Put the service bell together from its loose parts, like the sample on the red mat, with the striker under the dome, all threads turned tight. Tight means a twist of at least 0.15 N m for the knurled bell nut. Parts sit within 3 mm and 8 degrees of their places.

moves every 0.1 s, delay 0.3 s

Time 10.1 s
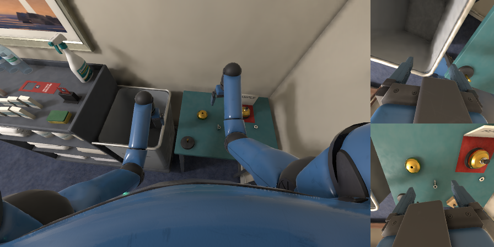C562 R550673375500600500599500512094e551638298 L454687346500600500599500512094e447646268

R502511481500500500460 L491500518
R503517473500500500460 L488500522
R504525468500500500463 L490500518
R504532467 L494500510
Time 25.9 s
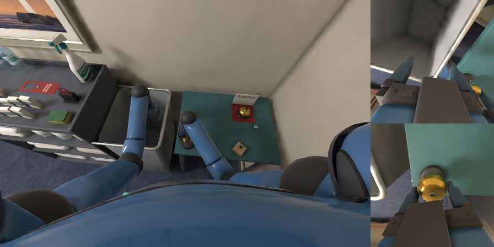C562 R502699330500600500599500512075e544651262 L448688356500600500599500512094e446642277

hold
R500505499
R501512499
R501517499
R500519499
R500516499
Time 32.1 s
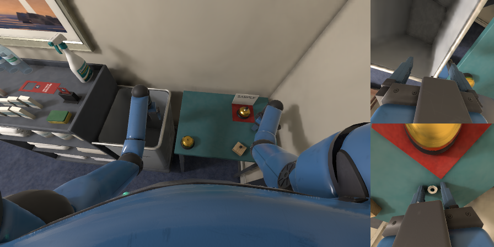C562 R616716358500600500574500568042e576638291 L448688356500600500599500512094e446642277

R500500500500500499460
R500500500500500499460
R500500500500500500460
hold
R500499500500500500470
hold
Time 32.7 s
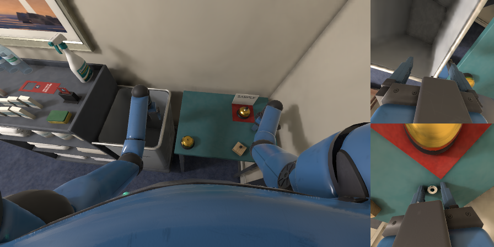C562 R616716358501600500574499568042e576638291 L448688356500600500599500512094e446642277

hold
hold
hold
hold
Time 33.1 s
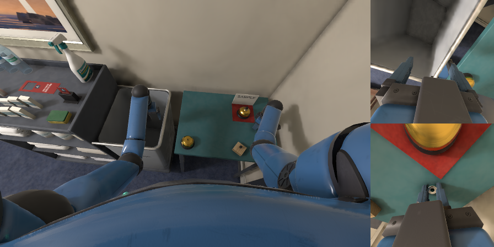C562 R616716358500600500574499568022e576638291 L448688356500600500599500512094e446642277

hold
R499494499
R496489498
R487487497500499500500
R475488494500498500500
R463490491500495500500
R454492489500491501500
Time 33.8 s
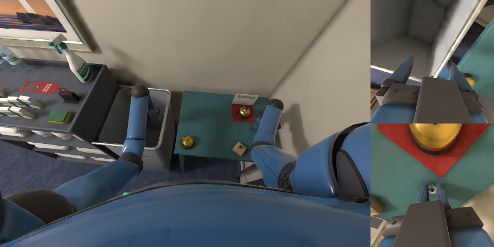C562 R614713357501600501574499568022e575639290 L448688356500600500599500512094e446642277

R450494488500487501500
R449494487500484500500
R450494487500483500500
R450494488499482501500
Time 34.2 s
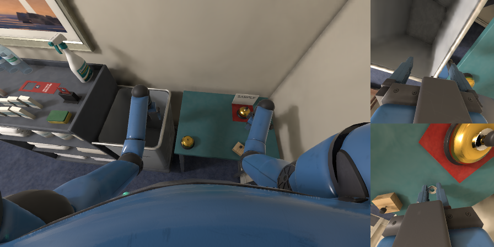C562 R598709353500600501566499575022e566645281 L448688356500600500599500512094e446642277

R450494488499482501500
R450494488500483501500
R449495488500483501500
R449494488500483501500
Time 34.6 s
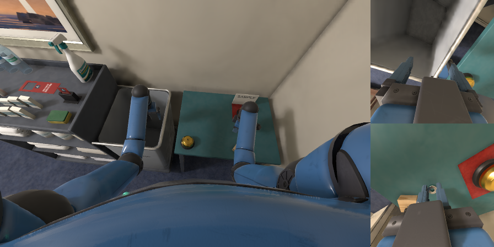C562 R575706348501600500544499590022e557649271 L448688356500600500599500512094e446642277

R450494488500483500500
R450494488500483500500
R450494488500483501500
R450494489500483501500
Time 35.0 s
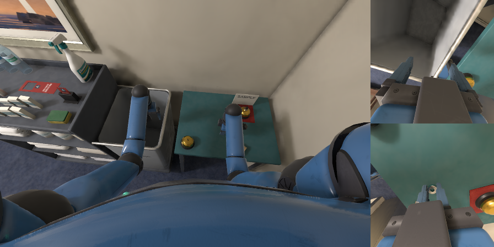C562 R553704342500600501520499598022e552651263 L448688356500600500599500512094e446642277

R450494488499483501500
R450494488499483501500
R451494489500483501500
R453494489500483501500
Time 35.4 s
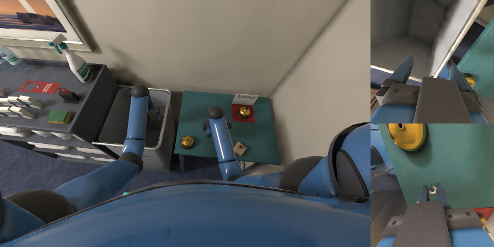C562 R531701337500600501494499600022e550651259 L448688356500600500599500512094e446642277

R460494491500483501500
R468496493500484500500
R478498496499488500500
R487498498499493501500
